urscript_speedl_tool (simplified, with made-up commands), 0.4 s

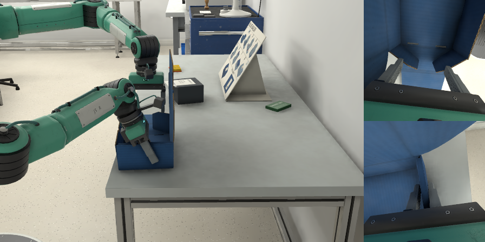R -85 533 1066, 42 91 2, 6 -1 -100, 17. L -119 482 1322, -1 100 -1, -100 -1 1, 90. Base. Camera 1349, 0 37 93, 100 1 0

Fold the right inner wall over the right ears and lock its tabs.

right: speedl(in_tool([-0.001, 0.004, -0.002, -0.01, 0.00, 0.00]), a=5)
right: rq_move(237)
left: speedl(in_tool([0.000, 0.000, 0.000, 0.00, 0.00, 0.00]), a=5)
left: rq_move(46)
set_base([0.000, 0.000, 0.000])
